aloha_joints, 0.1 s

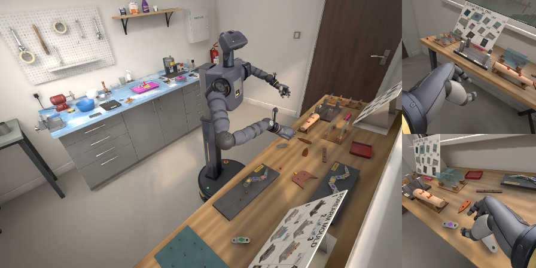R joints 51 51 -77 121 27 -39 101, 483 -42 75, 0 70 -71, 100 -1 -1, 22, tips 15 21 125, 16 73 126, 6 44 74, -10 40 66, -22 39 60. L joints 98 124 -125 115 138 -19 -8, 359 459 101, 39 -68 -61, -86 -50 1, 15, tips 15 -26 124, 15 -68 126, 7 -43 74, -10 -40 66, -21 -39 60. Torso joints 730. Base. Camera 601 -1178 824, -47 68 -56, 85 52 -9
[1.718, 2.156, -2.174, 2.004, 2.406, -0.339, -0.146, 0.16, 0.015, -0.026, 0.124, 0.015, -0.068, 0.126, 0.007, -0.043, 0.074, -0.010, -0.040, 0.066, -0.021, -0.039, 0.060, 0.882, 0.885, -1.340, 2.105, 0.467, -0.689, 1.757, 0.23, 0.015, 0.021, 0.125, 0.016, 0.073, 0.126, 0.006, 0.044, 0.074, -0.010, 0.040, 0.066, -0.022, 0.039, 0.060, 0.730, 0.000, 0.000, 0.000]

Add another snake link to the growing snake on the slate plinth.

[1.717, 2.157, -2.174, 2.006, 2.406, -0.339, -0.146, 0.16, 0.015, -0.026, 0.124, 0.015, -0.068, 0.126, 0.007, -0.043, 0.073, -0.010, -0.040, 0.066, -0.022, -0.039, 0.059, 0.842, 0.785, -1.333, 2.048, 0.400, -0.709, 1.770, 0.23, 0.015, 0.021, 0.125, 0.016, 0.072, 0.126, 0.006, 0.044, 0.074, -0.010, 0.040, 0.066, -0.021, 0.039, 0.060, 0.730, 0.000, 0.000, 0.000]
